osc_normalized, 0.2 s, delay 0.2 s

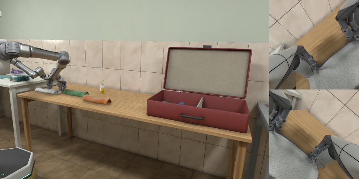R 680 -98 18, -1 0 -100, 100 8 -1, 0, tips 17 41 134, 26 52 135, 8 54 136, -11 51 131. L 677 83 19, -1 0 -100, -100 6 2, 0, tips 17 -41 135, 25 -55 136, 2 -53 135, -11 -50 131. Base. Camera -894 -1730 518, 88 42 -22, 43 -90 3

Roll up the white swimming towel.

[-0.050, 0.000, 0.105, 0.000, 0.000, 0.000, 1.00, 0.000, 0.000, 0.000, 0.000, 0.000, 0.000, 0.000, 0.000, 0.000, 0.000, 0.000, 0.000, -0.049, -0.001, 0.104, 0.000, 0.000, 0.000, 1.00, 0.000, 0.000, 0.000, 0.000, 0.000, 0.000, 0.000, 0.000, 0.000, 0.000, 0.000, 0.000, 0.000, 0.000, 0.000]
